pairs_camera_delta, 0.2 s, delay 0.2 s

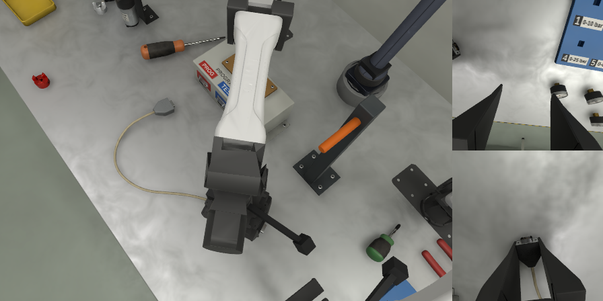R 64 145 665, 9 42 90, -46 82 -33, 32. L 151 252 521, -3 36 93, 57 77 -28, 75. Camera 1487, 3 -36 -93

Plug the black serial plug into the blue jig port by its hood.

R: position x=-44 y=-72 z=-1 rotation rx=-0.6 ry=-4.5 rz=-14.4 grip=-10 | L: position x=+0 y=+0 z=+0
